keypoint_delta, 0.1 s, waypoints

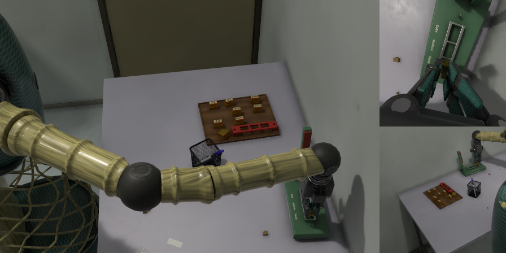R 304 1245 766, 0 100 0, 100 0 1, 15. Base. Camera 1340, -3 75 66, 100 5 0

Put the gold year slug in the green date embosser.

R502508500516500500487500499 B500500500
